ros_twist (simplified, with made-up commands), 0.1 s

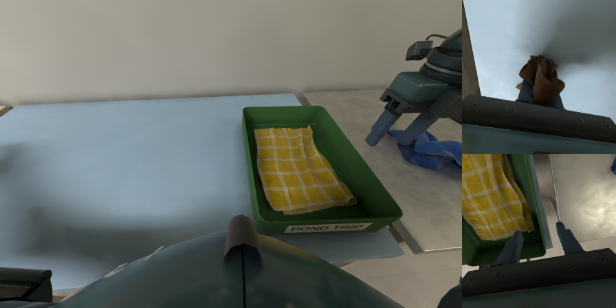R 378 -300 955, -1 0 -100, 12 -99 -1, 60. L 267 770 816, 0 0 -100, 8 -100 0, 17. Base. Head 3 47. Camera 108 3 1180, 68 4 -73, 5 -100 0

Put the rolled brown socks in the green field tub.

right_twist: {linear: {x: 0.000, y: 0.000, z: 0.000}, angular: {x: 0.00, y: 0.00, z: 0.00}}
right_gripper: {position: 0.060}
left_twist: {linear: {x: 0.008, y: -0.015, z: 0.106}, angular: {x: 0.00, y: 0.00, z: 0.00}}
left_gripper: {position: 0.009}
cmd_vel: {linear: {x: 0.000, y: 0.000}, angular: {z: 0.00}}
head: {pan: 0.00, tilt: 0.00}
